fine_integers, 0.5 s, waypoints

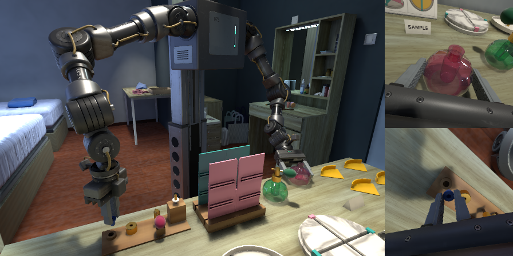R 257 -650 72, 0 0 -100, -46 89 0, 20. L 518 -2 34, 69 -62 -37, -67 -74 0, 84. Base. Camera 749 -831 462, -68 68 -29, 71 70 -1
25686,-65028,7220,7490,-30472,50,1995,51801,-225,3395,21575,-8261,14656,8363,0,0,0

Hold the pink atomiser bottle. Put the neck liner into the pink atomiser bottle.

31290,-51049,20028,11127,-29383,-20,0,51800,-216,3387,21599,-8277,14648,7365,-5,0,-1
